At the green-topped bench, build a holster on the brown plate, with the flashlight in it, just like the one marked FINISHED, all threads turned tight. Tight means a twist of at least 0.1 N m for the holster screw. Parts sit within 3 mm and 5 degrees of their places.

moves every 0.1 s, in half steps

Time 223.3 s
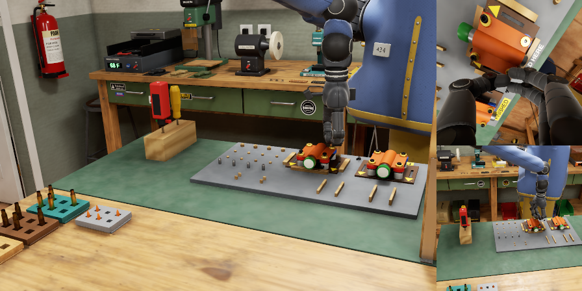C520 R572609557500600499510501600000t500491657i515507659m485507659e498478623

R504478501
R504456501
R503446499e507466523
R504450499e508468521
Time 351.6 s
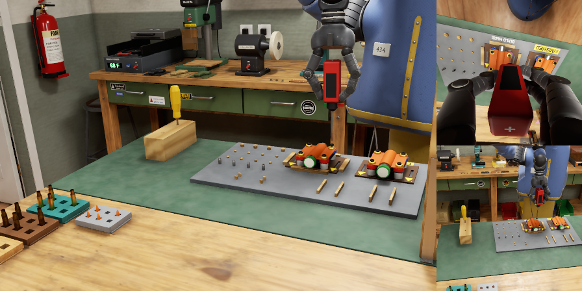C520 R569574559497599486594498466036t500471677i515529678m485530678e506451649

R505498497
R505498497
hold
hold
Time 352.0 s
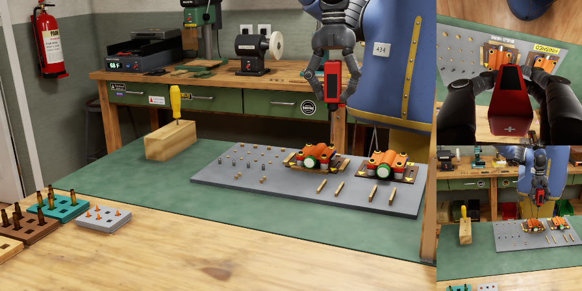C520 R569574558497599486594498466036t500471677i515529678m485530678e506452648

R504498499501500503500
R506502500
R506506500501500503500
R504510501
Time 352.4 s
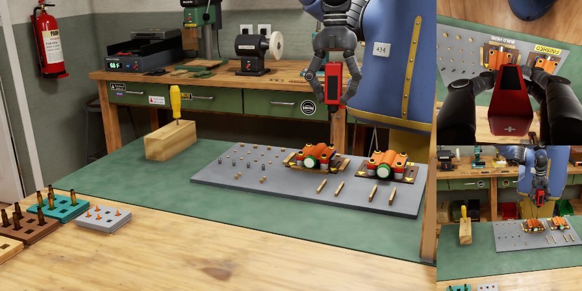C520 R570576558496599487594499466036t500471677i515529678m485530678e507451646

R502512501
R503510499
R503508499
hold
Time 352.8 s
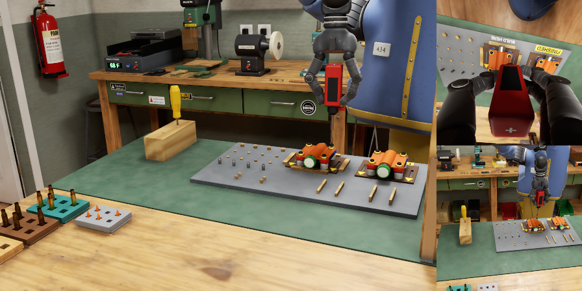C520 R570577558496599487594500466036t500471677i515529678m485530678e506452645

hold
R502508501
hold
hold
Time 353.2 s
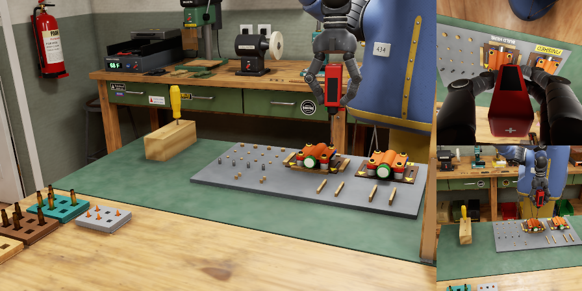C520 R570577558496599487594500466036t500471677i515529678m485530678e506452645

hold
hold
hold
R504508501
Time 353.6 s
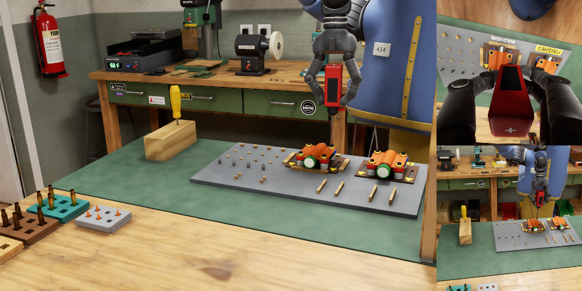C520 R570577558496599487594499466036t500471677i515529678m485530678e506452645

hold
hold
R503508499
hold
